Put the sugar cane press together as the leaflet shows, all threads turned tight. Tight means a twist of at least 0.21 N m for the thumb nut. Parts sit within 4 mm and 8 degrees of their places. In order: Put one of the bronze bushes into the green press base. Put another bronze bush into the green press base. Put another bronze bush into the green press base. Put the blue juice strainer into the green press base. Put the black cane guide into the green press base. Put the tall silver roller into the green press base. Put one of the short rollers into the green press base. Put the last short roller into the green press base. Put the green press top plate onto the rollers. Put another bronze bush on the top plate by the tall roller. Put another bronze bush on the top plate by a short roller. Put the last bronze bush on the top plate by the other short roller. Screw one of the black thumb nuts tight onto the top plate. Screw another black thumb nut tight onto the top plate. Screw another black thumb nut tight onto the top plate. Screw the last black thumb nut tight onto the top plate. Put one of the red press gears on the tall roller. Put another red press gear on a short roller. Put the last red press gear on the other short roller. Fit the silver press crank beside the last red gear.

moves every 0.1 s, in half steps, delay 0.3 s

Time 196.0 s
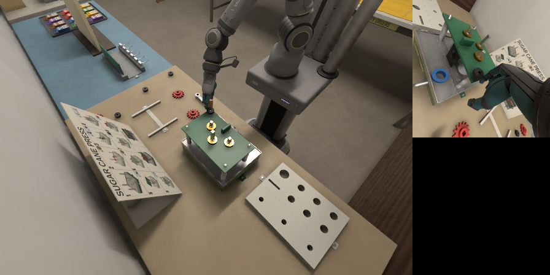C557 R502635379500600500464500407027t512511604i512566605m505537562e561533425

R506504459500498500500i500518502
R479504489i499516501
R464500520i499506500
R457498541i500499500
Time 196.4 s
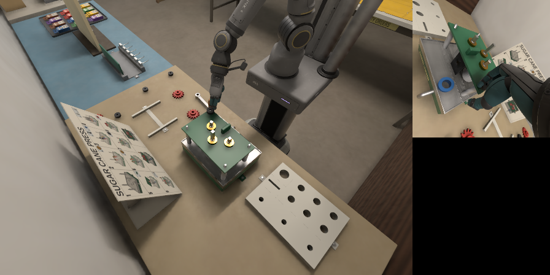C557 R509634373500600500464500407022t512512604i514556604m505537562e564532424

R459500548
R470500548i498489500
R490500539i499483501
R517500511i500484500
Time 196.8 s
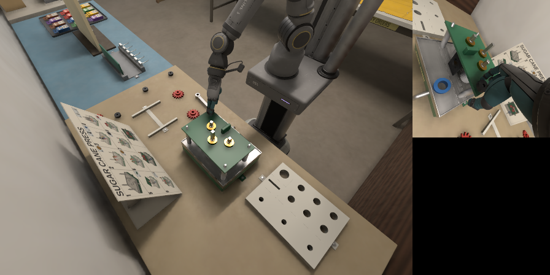C557 R506635373500600500465500406033t512512604i514577605m505537562e561533423

R534500481i501491500
R540500460i501500500
R544500451i501505501
R532500448i500513502
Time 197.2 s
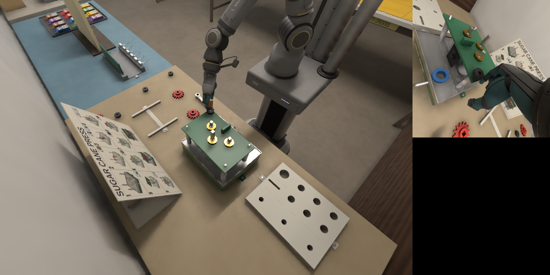C557 R503635379500600500465500406027t512511604i512565605m505537562e561533425

R508502458i499518502
R479504489i499517501
R464502520i500507500
R456500540i500499500
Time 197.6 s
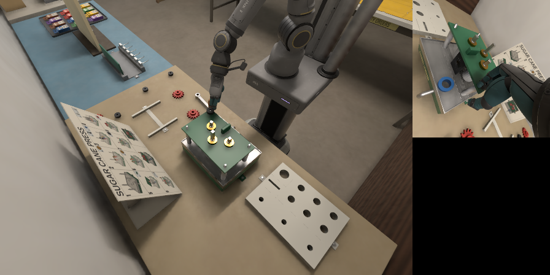C557 R509634373500600500465500406023t512512604i514557605m505537562e564532424

R459500548i500494500
R470500548i498489500
R490500539i499483500
R518500509i501485499
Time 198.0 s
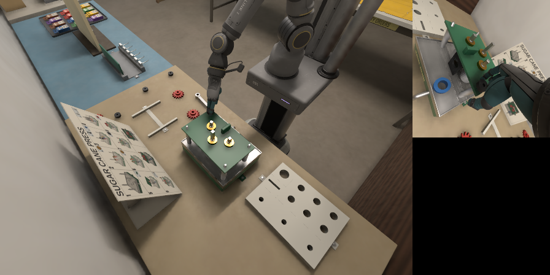C557 R505635373500600500465500406033t512512604i514577605m505537562e561533423

R534500481i501492499
R542500461i500501500
R545500449i500506501
R532500448i500514502
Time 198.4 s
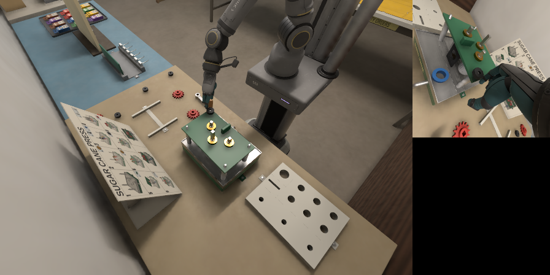C557 R502635379500600500465500406027t512511604i513564605m505537562e560533424

R507502457i500519503
R479504489i500517501
R465502518i500507500
R458500539i499498500
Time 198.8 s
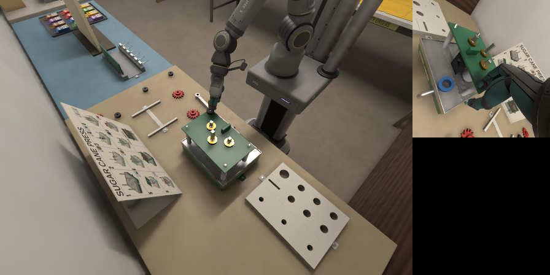C557 R509635373500600500465500406023t512512604i513557604m505537562e564532423

R459500548i499494500
R470500548i498489500
R490500539i499484500
R518498509i501485500
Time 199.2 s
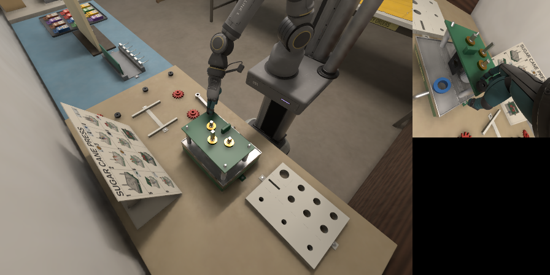C557 R505635373500600500465500406033t512512604i514577605m505537562e561533423

R534500481i501493500
R540500460i500501500
R545500449i501506501
R532500448i500513502
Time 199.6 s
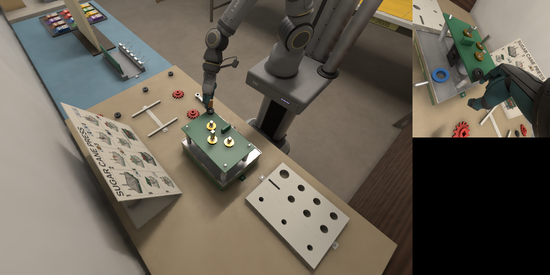C557 R502635379500600500465500406027t512511604i512565605m505537562e560533424

R508504458i500519502
R479506487i500518501
R465502516i500508500e475506507
R460498529i499499500
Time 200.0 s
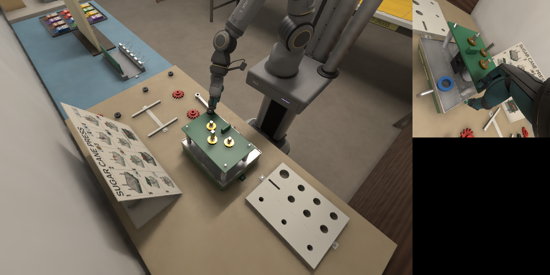C557 R509634373500600500464500407022t512512604i513556604m505537562e564532423

R462498524i499494500
R468500498i498490500
R478500476i498487500
R495500465i499486499
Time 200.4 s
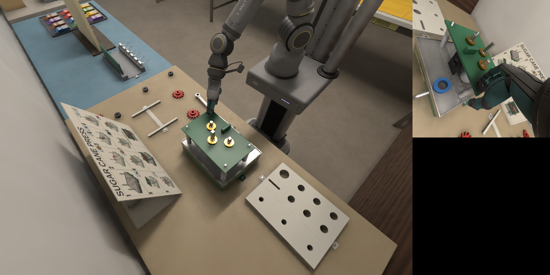C557 R506635373500600500465500406032t512512604i514576605m505537562e561533423

R507500468i500492499
R510498480i500501500
Ri500504501
hold
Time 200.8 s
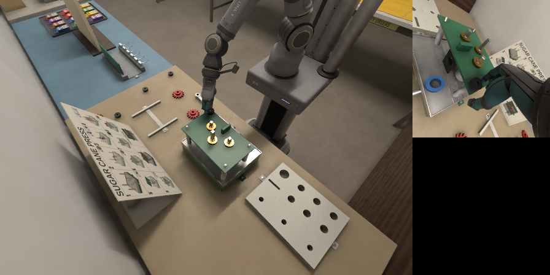C557 R501635371500600500465500406027t512511604i512565605m505537562e557534422

R500500500
hold
hold
R500500500500502500500t500505500i500495500
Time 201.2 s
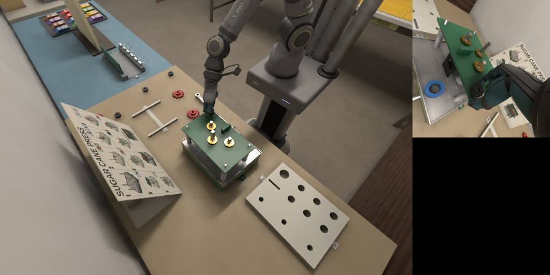C557 R503635368500600500465500406027t512512604i512567606m505537562e558534422

R498500499500504500500
R498500499500506500500t500505500i500494500
R498500499500508500500t500504500i500494500
R500500500500510500500t500504500i500493500
R500500500500512500500t500504500i500493500
R500500500500516500500t500504500i500493500
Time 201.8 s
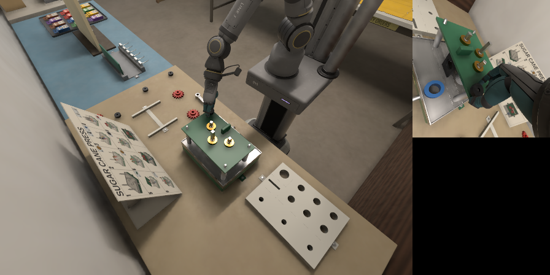C557 R503635368500600500463500407021t512516605i512562606m505537562e558534422

R500500500500522500500t501500500i500497499
R500500500500532500500t502516495i503481493m500500499
R499500502500542500500t504533487i507467483m500500497
R499498502500548500500t506543477i509459473
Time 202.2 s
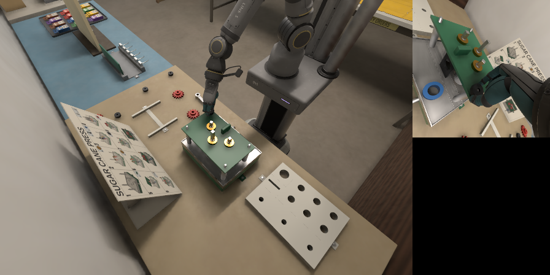C557 R503635368500600500457500410015t512519605i512557606m505537562e559533422

R499498502500550500500m500500497
R499498502500544500500t509542477i509459473m500500497
R499498502500538500500e519496484
R498500504500532500500t512541477m500500497e524498473
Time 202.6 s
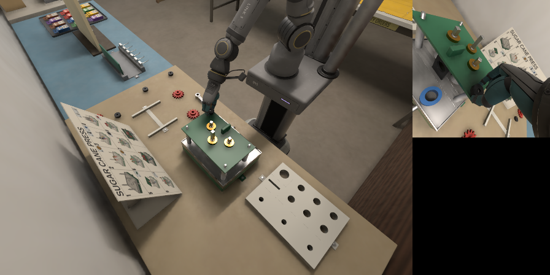C557 R503635368500600500439500421012t510521604i513555605m505537560e562532421

R498500504500530500500e531500461
R498500504500528500500e536502454
R499500502500528500500t513541477m500500498e540504449
R498500504502528501500
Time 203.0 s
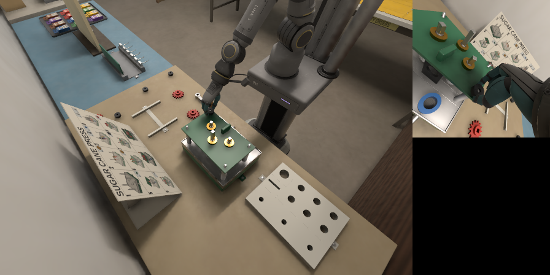C557 R503635368500600500423500437011t507522604i514555605m505537556e565532419

R498500504502526501500
R498498504502522501500e539510453
R498498504503518499500t514541477i508459474m500501499
R498498504503516499500
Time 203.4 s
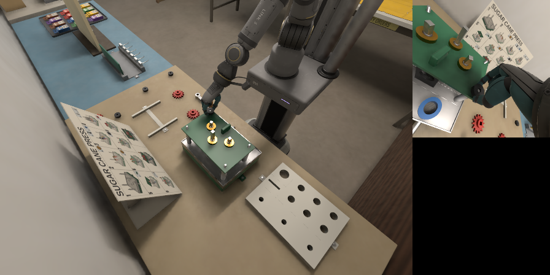C557 R503635368500600499414500449011t507522604i514555605m505537554e571532411

R498498504500516500500t515541477
R498498504500516500500
R498498504500516500500t516541476
R498498504500518500500
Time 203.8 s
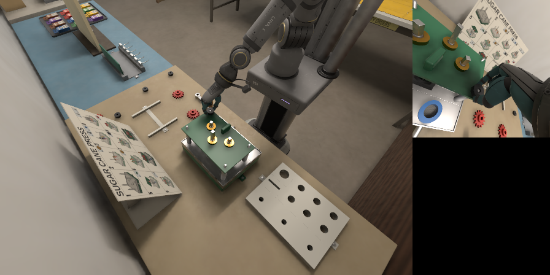C557 R503635368500600500409500459012t507522604i514555605m505538553e577534405

R498498504502518501500
R498498504502518501500
R499498502502518501500
R498498504500518500500t517541476i509459474e536530461
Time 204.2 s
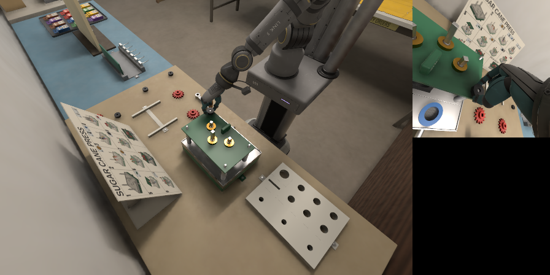C557 R503635368500600499406500467012t508522604i514555605m505538553e581536399

R498498504500518500500
R498498504501518498500
R499498502501518498500
R499498502500496500500
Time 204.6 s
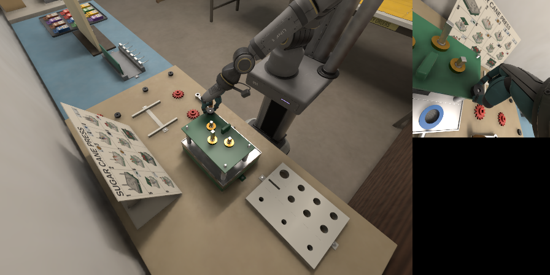C557 R503635368499600500403499476012t508522604i514555605m505538553e587540393

Rt517542475
hold
Ri510460475
hold
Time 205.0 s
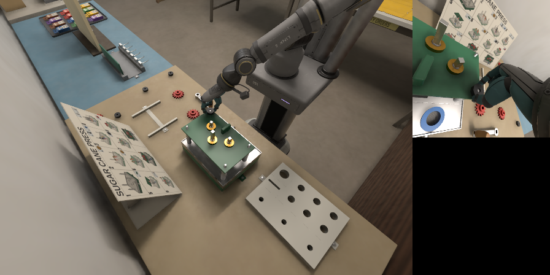C557 R503635368500600500402500483012t509522604i514555605m505538553e591544388

Rt511528489i505473489
R500498500500504500500t502505499i501495499
Rt500499500i501501500
R499496502500504500500t501499500i501501500
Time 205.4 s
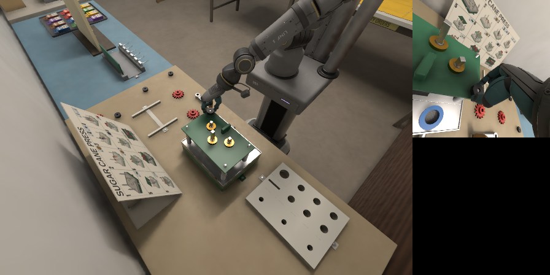C557 R503635368500600500403500477013t511522604i513555605m505538553e588541392

R499496502500504500500t501498500i500501500e515514485
Rt501498500i500501500e518516483
R499492502t502493499i500506499m500499503
R499480502t502490500i500513499m500499506e528520483
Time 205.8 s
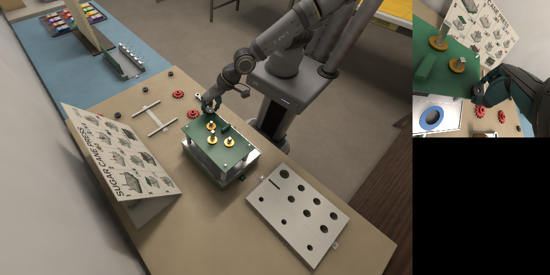C557 R503635368499600500402499479016t509519604i513558606m505538553e589542391

R491468505t502488500i500516499m500498506e528518483
R477458510500496500500i500509500m500500506e510510491
R452462522500488500500m500500504e466486510
R417474540501480498500e409466532
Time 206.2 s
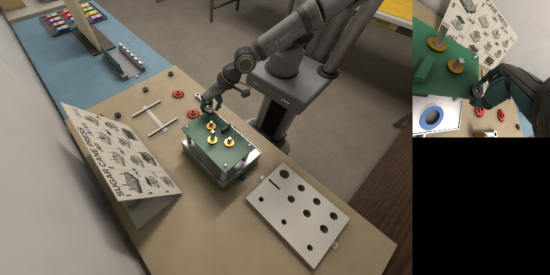C557 R503634368499600500402499480025t511513604i513564605m505537556e592544388

R391486551501474498500e372462545
R380494557500472500500m500500501e364476542
R391496551497474501500
R417498540497480501500
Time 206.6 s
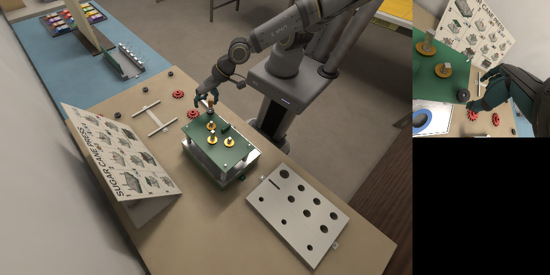C557 R497628371500600500403500475037t513505604i513573605m505537561e589543389

R446498526499486502500t500501500
R472500515
hold
hold
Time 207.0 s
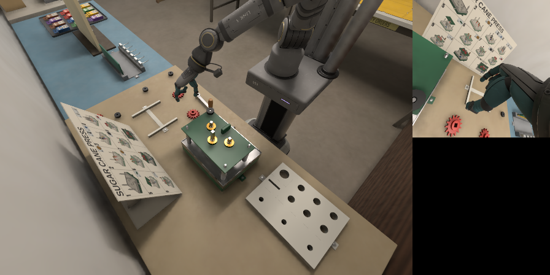C557 R479627379500600500408500461038t513505604i513573605m505536562e569541394

hold
hold
B504496500
B511487500
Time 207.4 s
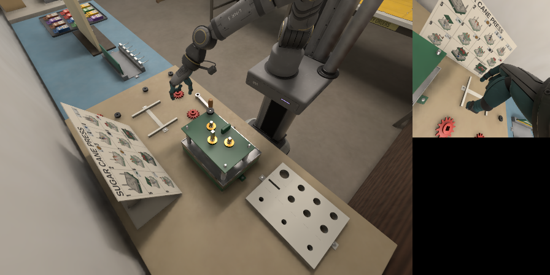C557 R475627381499600500409500458037t513505604i513573605m505537562e566542394

B520476500
B529467500
B536459500
B541454500
